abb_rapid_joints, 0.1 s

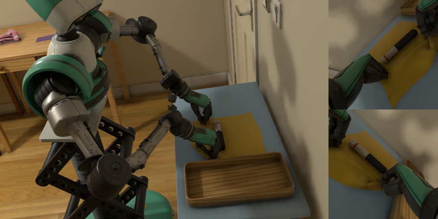R joints 49 49 -76 118 17 -64 67, 446 -91 774, 4 2 -100, 98 19 4, 0, tips 15 49 120, 20 58 125, 4 56 124, -12 53 122, -28 55 109. L joints 66 51 -95 120 19 -65 82, 436 102 776, 2 -2 -100, -99 11 -2, 0, tips 15 -43 126, 21 -52 126, 4 -49 126, -12 -47 122, -28 -49 109. Torso joints 249. Base. Camera 474 -1119 1673, -12 82 -55, 99 4 -16
T_ROB_R: MoveAbsJ [48.8,48.6,-75.6,118.2,16.8,-64.3,66.7], vmax, fine, tool0;
T_ROB_R: g_MoveTo 0.0;
T_ROB_R: Set_thumb [14.7,49.1,120.0];
T_ROB_R: Set_index [20.3,58.0,125.5];
T_ROB_R: Set_middle [4.0,56.4,124.1];
T_ROB_R: Set_ring [-12.3,53.0,121.8];
T_ROB_R: Set_little [-27.7,54.9,109.4];
T_ROB_L: MoveAbsJ [66.3,50.7,-94.9,120.4,19.1,-65.2,82.0], vmax, fine, tool0;
T_ROB_L: g_MoveTo 0.0;
T_ROB_L: Set_thumb [14.9,-42.5,125.8];
T_ROB_L: Set_index [21.5,-52.2,126.2];
T_ROB_L: Set_middle [3.6,-48.9,125.7];
T_ROB_L: Set_ring [-12.3,-47.0,122.0];
T_ROB_L: Set_little [-27.8,-49.3,109.3];
Set_torso [249.5];
Set_base [0.0,0.0,0.0];

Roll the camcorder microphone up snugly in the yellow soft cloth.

T_ROB_R: MoveAbsJ [48.9,48.4,-75.7,117.7,17.0,-64.3,66.6], vmax, fine, tool0;
T_ROB_R: Set_thumb [19.0,69.7,108.8];
T_ROB_R: Set_index [19.9,38.0,117.4];
T_ROB_R: Set_middle [4.5,49.2,120.8];
T_ROB_R: Set_ring [-12.3,52.2,121.8];
T_ROB_R: Set_little [-27.7,53.9,109.4];
T_ROB_L: MoveAbsJ [66.1,50.6,-95.1,119.8,18.7,-64.8,82.1], vmax, fine, tool0;
T_ROB_L: Set_thumb [17.9,-74.5,111.8];
T_ROB_L: Set_index [19.5,-36.2,119.2];
T_ROB_L: Set_middle [4.6,-40.9,121.7];
T_ROB_L: Set_ring [-12.3,-47.6,121.9];
T_ROB_L: Set_little [-27.8,-49.2,109.3];
Set_base [0.1,-0.2,0.0];
